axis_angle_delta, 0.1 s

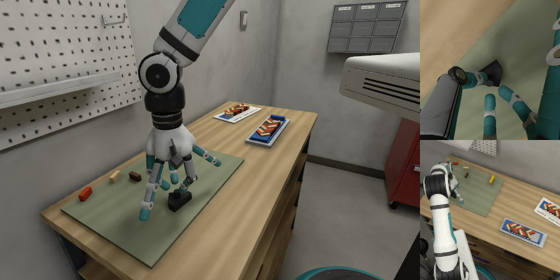R 166 589 886, 0 0 -100, 77 64 0, 26, tips 0 -21 146, 113 -37 129, 13 17 147, -12 17 147, -112 -36 130. Base. Camera -266 585 1207, 88 -16 -45, -20 -98 -3

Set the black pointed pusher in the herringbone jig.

position: 0.0 0.0 0.0; gripper: 2.5; thumb: 0.0 0.0 0.1; index: 0.0 0.0 0.0; middle: -0.1 0.0 0.0; ring: 0.0 0.0 0.0; little: 0.0 0.0 0.0
base: 0.0 0.0 0.0
